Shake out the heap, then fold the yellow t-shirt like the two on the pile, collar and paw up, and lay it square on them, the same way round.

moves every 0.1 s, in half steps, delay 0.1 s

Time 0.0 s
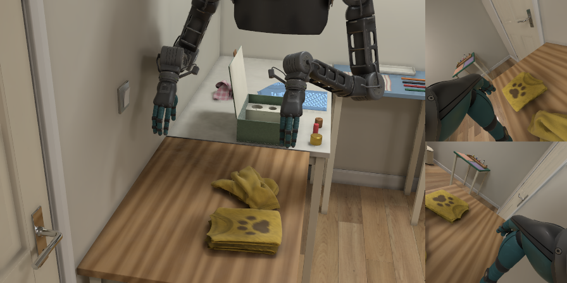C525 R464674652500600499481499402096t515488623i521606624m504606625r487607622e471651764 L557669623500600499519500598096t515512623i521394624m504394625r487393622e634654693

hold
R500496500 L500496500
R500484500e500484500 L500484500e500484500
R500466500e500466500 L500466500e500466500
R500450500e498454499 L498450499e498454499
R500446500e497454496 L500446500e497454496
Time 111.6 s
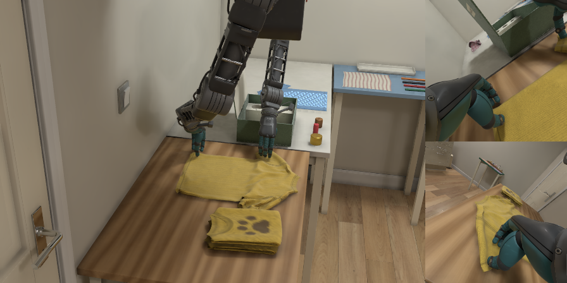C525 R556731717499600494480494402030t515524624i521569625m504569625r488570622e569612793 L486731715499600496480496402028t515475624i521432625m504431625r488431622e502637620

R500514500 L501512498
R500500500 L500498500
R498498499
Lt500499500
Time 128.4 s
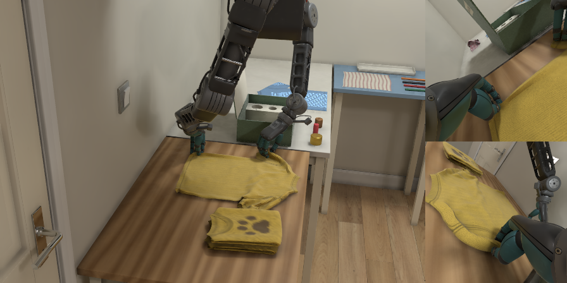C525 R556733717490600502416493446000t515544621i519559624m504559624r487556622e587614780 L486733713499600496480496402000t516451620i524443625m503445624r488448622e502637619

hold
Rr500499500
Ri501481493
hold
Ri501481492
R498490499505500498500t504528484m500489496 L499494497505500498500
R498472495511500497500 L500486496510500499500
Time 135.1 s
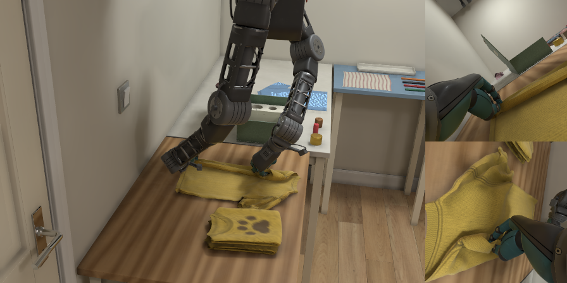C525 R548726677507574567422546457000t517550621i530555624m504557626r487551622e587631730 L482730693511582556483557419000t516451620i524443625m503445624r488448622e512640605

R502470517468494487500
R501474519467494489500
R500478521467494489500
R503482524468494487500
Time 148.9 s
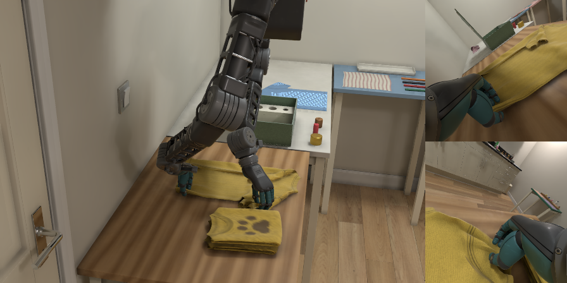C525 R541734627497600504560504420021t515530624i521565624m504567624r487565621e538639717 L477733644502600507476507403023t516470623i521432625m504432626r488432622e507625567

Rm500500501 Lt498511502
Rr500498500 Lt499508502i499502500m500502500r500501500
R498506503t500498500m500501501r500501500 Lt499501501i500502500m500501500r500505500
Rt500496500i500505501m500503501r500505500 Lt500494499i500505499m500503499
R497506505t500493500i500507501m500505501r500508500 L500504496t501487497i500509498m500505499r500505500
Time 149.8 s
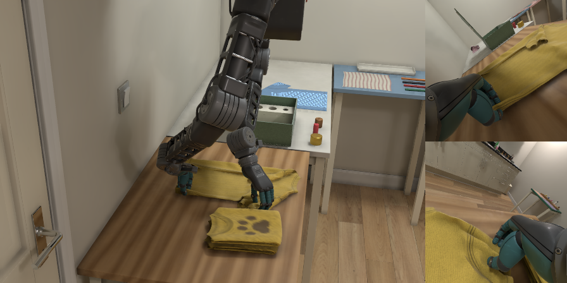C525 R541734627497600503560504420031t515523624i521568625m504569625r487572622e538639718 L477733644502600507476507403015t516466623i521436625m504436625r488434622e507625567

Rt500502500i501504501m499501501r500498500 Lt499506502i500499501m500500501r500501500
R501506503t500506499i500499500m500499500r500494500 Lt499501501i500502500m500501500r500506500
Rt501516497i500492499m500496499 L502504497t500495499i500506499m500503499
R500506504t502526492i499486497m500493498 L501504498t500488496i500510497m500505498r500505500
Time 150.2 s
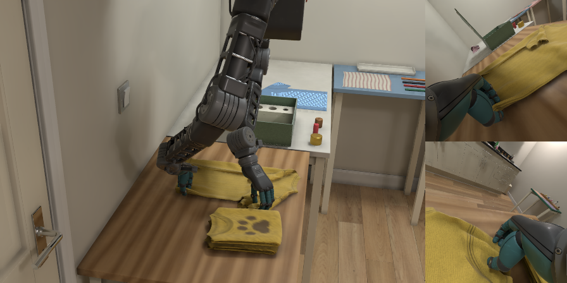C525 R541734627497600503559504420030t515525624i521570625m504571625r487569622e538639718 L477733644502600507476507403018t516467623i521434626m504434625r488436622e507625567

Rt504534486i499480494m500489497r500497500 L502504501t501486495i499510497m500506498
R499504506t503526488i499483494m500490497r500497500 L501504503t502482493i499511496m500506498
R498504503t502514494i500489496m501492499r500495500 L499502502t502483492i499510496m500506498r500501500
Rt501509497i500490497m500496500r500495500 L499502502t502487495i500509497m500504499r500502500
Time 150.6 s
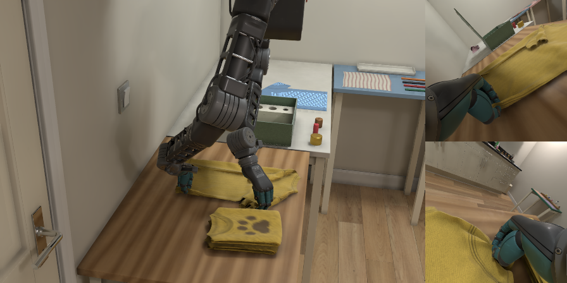C525 R541734628497600504559505420000t517547618i520559623m504561622r487565622e538639718 L477733644502600507476507403000t516456620i520441623m504440623r488440622e507625567

R499506502t500503500i500493499m500498501r500495500 L502504501t501490496i500508498
Rt499498502i500495500r500496500 L502504501t501493497i500507498m500502500r500502500
Rt499495503i500497500m500500501r500497500 Lt500496499i500505499m500501500r500502500
Rt499494503i500498500r500497500 L502506501t500500501i500503500m500500501
Rt499495502i500499500m500501501 Lt499502501i500502500m500499501
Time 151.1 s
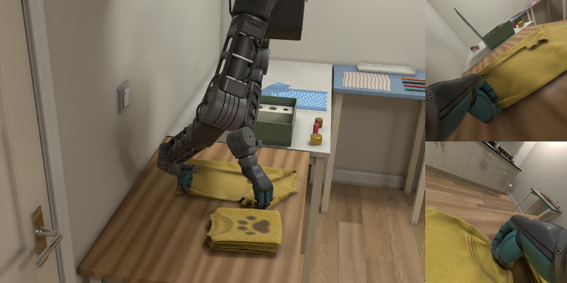C525 R541734627497600503559504420001t516543621i521557624m504559624r487558622e538639718 L477733645502600507476507403000t516457621i521442624m504442623r488443622e507625568

R499506506t499495502i500501501r500499500 L502506501500500500500t500501501m500500501r500501500
Rt499493502i500502501r500502500 Lr500502500
R496506507t499492503i500503502m500502502r500504500 L502504501t501494498i500504499m500501500
Rt499494502i500502501m500500501r500502500 Lt501491497i500505499m500502500
Rt500501500i500501500r500497500 L501506503t502483493i500510497m500504499
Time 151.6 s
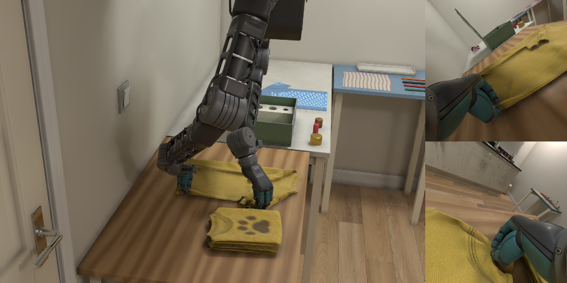C525 R541734628497600503559504420006t515538623i521558625m504560625r487560622e538639718 L477733645502600507477508403000t516457622i521443624m504443623r488445622e507625568

R498508508t501512496i500494498m500497499 Lt502481491i499512495m500505498
R498506508t503523490i499488495m500494497 Lt503475487i499515494m500507498r500501500
Rt504530484i499482492m500491496 L503504504t503474486i499516493m501506497
Rr500499500 Lt504471484i499518492m501507497
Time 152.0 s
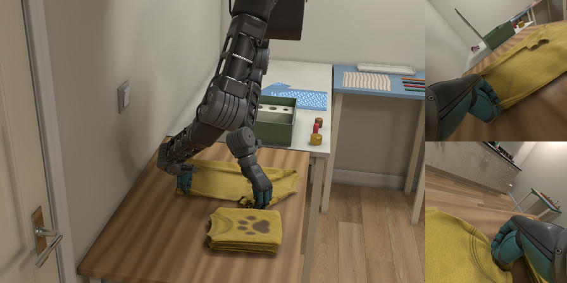C525 R540734628497600504559505420000t516546620i521554623m504557624r487556622e538640718 L477733645502600507476508403000t516457622i521443624m504445623r488445622e507625568

R498506503t505520489r500499500 Li499519492m501507497r500501500
Rt505519489i500484493m501495498r500498500 Lt504471483
Rt506520489i500483493 Lt505471483r500501500
Rm501494498r500498500 Lt505470483i500520491r500501500
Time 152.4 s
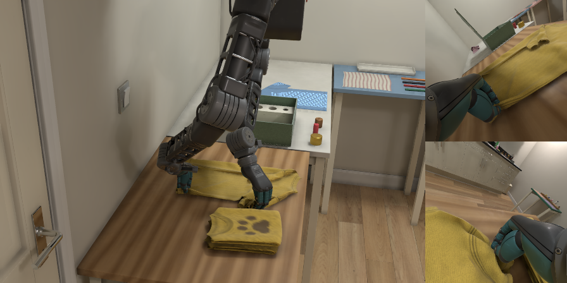C525 R540734628497600504559505420000t515552618i523554623m504554622r487555622e538639718 L477733645502600507476508403000t515456622i519443624m504446623r488446622e507625568

Rr500498500
R502504501t503510494i496494498m500495499r500498500 Lm500507497r500501500
R500500500t498482511i497507506m500501504r500496500 L500500500i491516493m500508496r500501500
Rr500496500 Lm500508497
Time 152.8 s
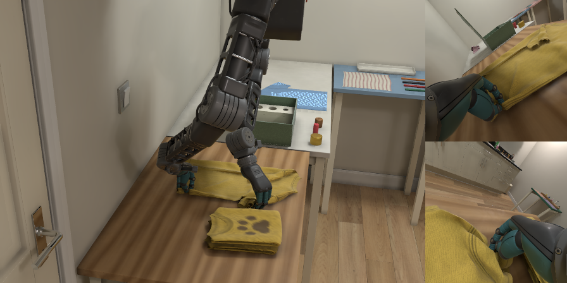C525 R540735628497600504559505420000t516561614i524545621m504550622r488551621e538639718 L477733645502600507477508403000t518454621i529446624m504447623r488447622e507625568

Rt500484509i498503503m500500503r500496500 Lr500501500
Rt501489506i499498500m500497501 Lt503472484i493518492
Ri499497499m500497500 Lt504471483r500501500
Rt501490505 Li495519491m501508496
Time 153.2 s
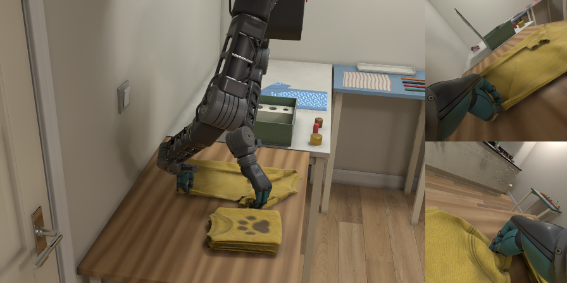C525 R540734628497600504559505420000t514557619i522550625m504549625r487548621e538639718 L477733645502600507476507403000t515453621i524445624m504447624r488448622e506625568

Rt502501499i497489496m501495497 L500502500i501521491
Rt504515491i496481491m501491495 Lt507471483i500521490
Rt506524484i496475487m502488493
Rt506523485 Lm500510495
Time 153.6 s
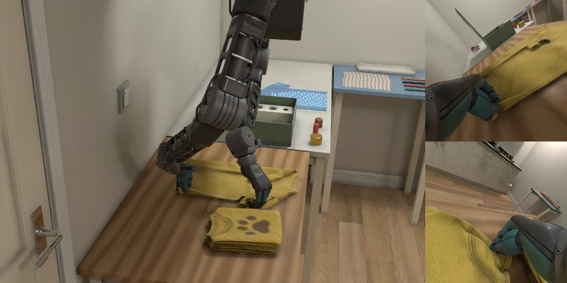C525 R540734628497600504559504420000t513558619i522549625m502547625r487547621e538639718 L477733645502600507476507403000t514454622i522445625m504445625r488449622e506625568

hold
Rt507520487i497479489
Lr500501500
R500506504
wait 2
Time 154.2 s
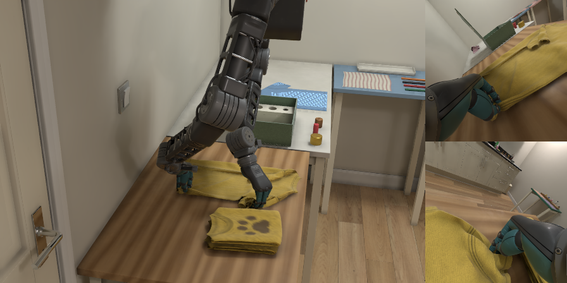C525 R540734628497600504559505420000t513560618i521547624m503546625r487547621e538639718 L477733645502600507476507403000t514454622i523445625m503446624r488450622e506625568

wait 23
R500500504500500500500t506517490i497481490m502490495
R501496503498498499500t505513493i497484492m502492496
R501488503t504505497i498489495m501496497r500502501
R501482498497498498500t502491503i499498498m500502499r500505500
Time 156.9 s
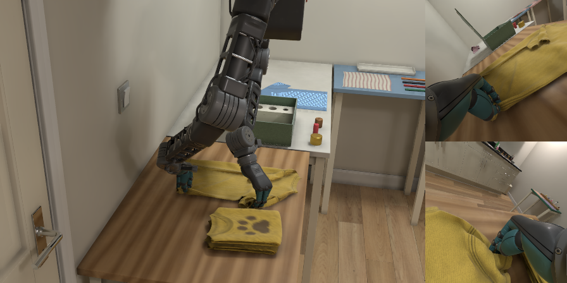C525 R540733628498600503560504420000t514559618i522548625m504547625r487547621e538640719 L477733645502600507476507403000t514454622i523445625m503446624r488450622e507625568

R501478498496498495500t501477506i499510500m500511500r500511500
R499480497496498495500t502479507i499507501m500508501r500507500
R498484499497496498500t501474507i500513502m500511501r500509500
R500488500497496498500t501475508i501511503
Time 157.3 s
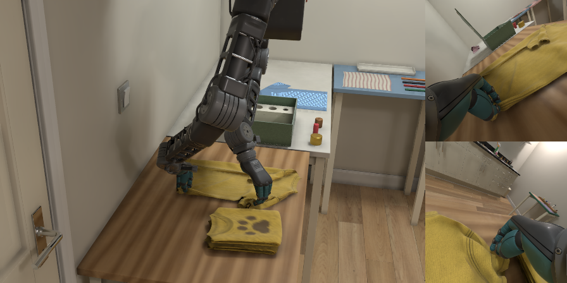C525 R540729628500600500562500421000t514558617i521549623m504550623r487557622e537640722 L477733645502600507476507403000t514454622i523445625m503446624r488450622e507625568

R500490500497496496500t501471507i500515502m500511501r500509500
R500492500497496496500t501474508i500512503m500511503r500503500
R497494501497496498500t500467508i501519504m500514503r500509500
R496496503497496498500t500471508i501517506m500513504r500501500
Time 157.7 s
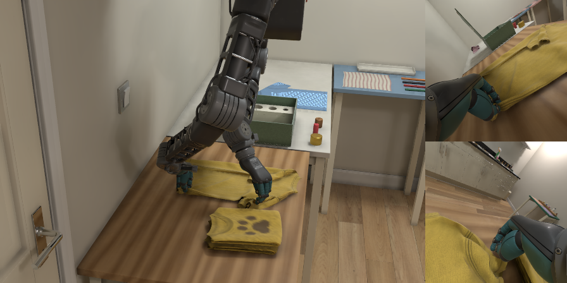C525 R540727628502600498564497423000t514557614i521548621m504552621r487564621e537640723 L477733645502600507476507403000t514454622i523445625m503446624r488450622e507625568

R494496503498496499500t499463508i502522506m499522504r500510500
R492496502498496499500t499470508i504519507m499513504r500499500
R492496502499496497500t498463507i503528507m499516503r500511500
R491498504497494496500t500489501i500508501m501502500r501500500
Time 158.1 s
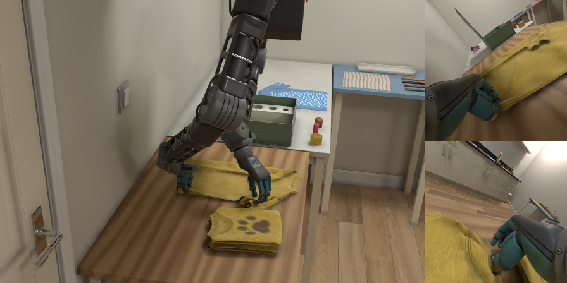C525 R539727629503600497566496425026t513527622i524568628m503568625r487570622e535640723 L477733645502600507476507403000t514454622i523445625m503446624r488450622e506625568

R489498503t501484501i499515500m501514500r500512500
R490498506498496499500t501496502i498504499m501505500r500502500
R493500505498496499500t501489501i499511499m500512500r500511500
R494500503498496499500i499506499m500507500r500507500
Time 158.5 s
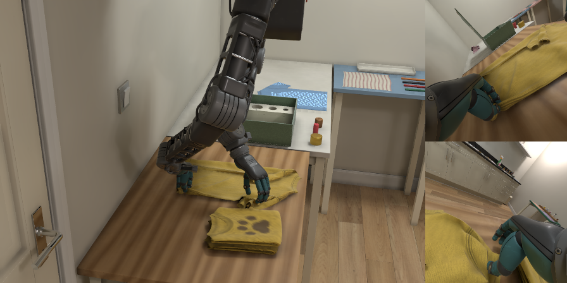C525 R537726629504600495568494427047t513515623i523578627m504578625r488578622e534640723 L477733645502600507476507403000t514454622i523445625m503446624r488450622e507625568

Rt501494501i499506499
hold
Rt501499501i499500499
Ri499500499
hold
R498508499t501505500i500499500m501499500r500497500
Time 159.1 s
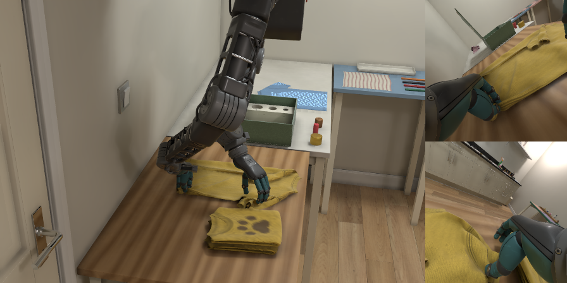C525 R536726629505600495569493428060t515509624i521584625m504584625r488585622e533640723 L477733645502600507476507403000t514454622i523445625m503446624r488450622e506625568

R492524498498500499500t501515499i500493500m501496499
R490528497497500496500t501507500i500496500m500498500
R494518499t501516498i500489499m500494499
Rt500494501i500502500m500499501
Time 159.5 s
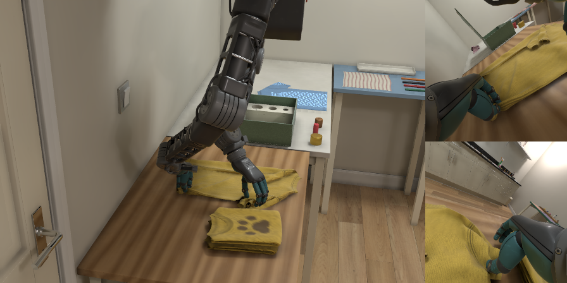C525 R535730629506600494569491428047t516519624i521579625m504582625r488582622e533639720 L477733645502600507476507403000t514454622i523445625m503446624r488450622e506625568

Ri500503500
Rt499490501
hold
R500502500
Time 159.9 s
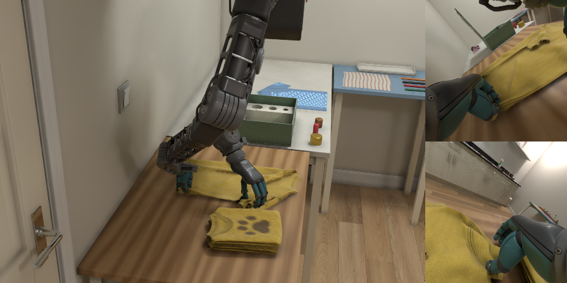C525 R535731629506600494569491428052t515514625i521581625m504581626r488582622e533639720 L477733645502600507476507403000t514454622i523445625m503446624r488450622e506625568

R500506500
R501510498
R503512499
R503512499
